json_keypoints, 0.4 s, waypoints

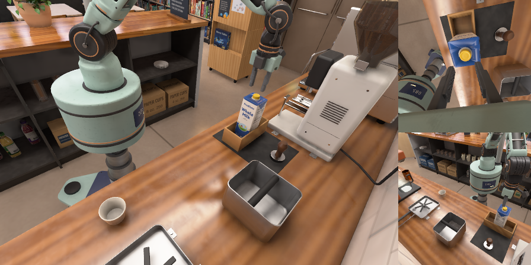R 631 -100 241, 0 0 -100, 73 -69 0, 37. Camera 410 -760 582, 4 75 -66, 100 3 8
{"arm": {"points": [630.4, -100.8, 360.7, 610.0, -80.6, 240.7, 651.8, -120.0, 240.7]}}

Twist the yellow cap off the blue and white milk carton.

{"arm": {"points": [642.7, -96.4, 318.1, 621.4, -76.9, 198.2, 663.2, -116.3, 198.1]}}
